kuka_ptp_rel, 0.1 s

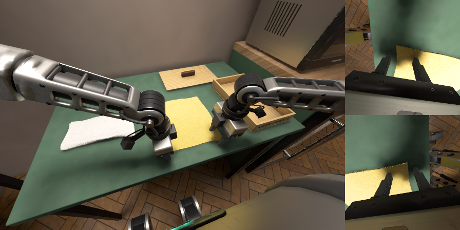R joints 57 76 -72 134 -103 78 -31, 305 -254 15, 3 12 -99, -100 4 -2, 54. L joints 101 4 -114 109 -90 58 11, 310 -59 15, 2 -12 -99, 100 -5 2, 53. Torso joints 343. Base. Head -17 49. Camera 114 -23 414, 63 -20 -75, -30 -95 0

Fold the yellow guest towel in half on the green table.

R: PTP_REL {A1 0.08, A2 -0.20, A3 0.07, A4 -0.18, A5 0.01, A6 0.10, A7 -0.03}
R: GRIP(40.6)
L: PTP_REL {A1 0.02, A2 0.06, A3 -0.04, A4 -0.05, A5 -0.12, A6 -0.03, A7 -0.03}
L: GRIP(40.0)
